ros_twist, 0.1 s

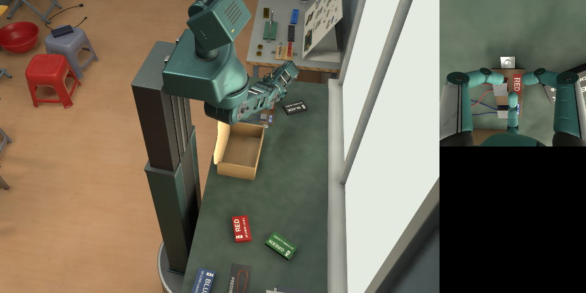R 150 549 814, -1 0 -100, 91 -42 -1, 36, tips 0 -26 136, 22 13 136, -23 13 137. Base. Camera 311 -868 2180, -18 62 -76, 97 26 -2

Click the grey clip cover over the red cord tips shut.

twist: {linear: {x: 0.004, y: -0.001, z: 0.023}, angular: {x: 0.00, y: 0.00, z: 0.00}}
gripper: {position: 0.036}
thumb: {thumb_x: 0.000, thumb_y: 0.000, thumb_z: 0.000}
index: {index_x: 0.000, index_y: 0.000, index_z: 0.000}
middle: {middle_x: 0.000, middle_y: 0.000, middle_z: 0.000}
cmd_vel: {linear: {x: 0.000, y: 0.000}, angular: {z: 0.00}}
